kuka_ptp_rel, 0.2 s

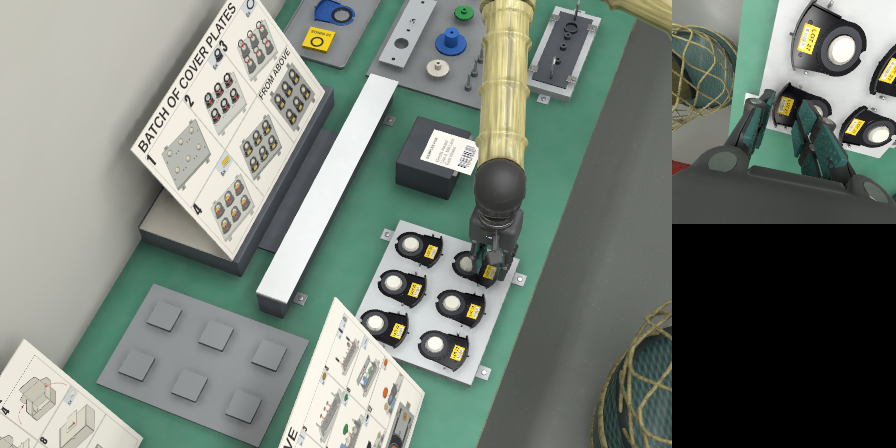R joints 99 40 75 123 93 78 17, 583 -63 56, -3 1 -100, 91 -42 -3, 34. Torso joints 579. Base. Camera 828 912 1716, 2 -54 -84, -100 3 -4

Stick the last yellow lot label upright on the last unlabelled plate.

PTP_REL {A1 -0.63, A2 -0.05, A3 -0.25, A4 0.67, A5 -0.23, A6 -0.80, A7 0.71}
GRIP(22.1)
